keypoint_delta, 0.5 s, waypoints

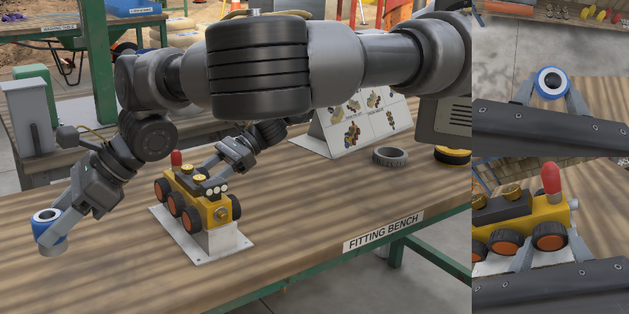R -83 550 1056, -78 43 -46, -51 0 86, 54. L -282 399 610, -72 65 -25, -32 0 95, 47. Base. Camera 1448, -1 42 91, 100 1 0

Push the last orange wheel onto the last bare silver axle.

R490500494495499509504499492 L500500500504499491498499509 B500500500
